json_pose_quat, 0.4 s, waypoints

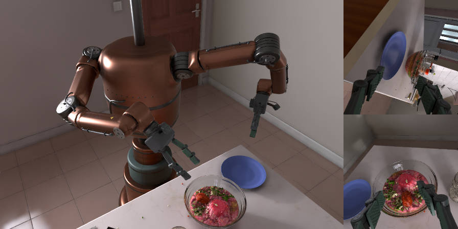R 516 386 222, 13 76 -63, 98 -17 0, 70. L 108 603 126, 90 -11 -41, 41 -6 91, 70. Camera 1181 533 947, -77 -25 -59, -29 96 -2
{"right": {"position": [0.516, 0.386, 0.222], "rotation": [0.276, -0.693, -0.580, -0.328], "gripper": 0.070}, "left": {"position": [0.108, 0.603, 0.126], "rotation": [0.402, 0.633, 0.553, 0.363], "gripper": 0.070}}

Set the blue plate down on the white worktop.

{"done": true}
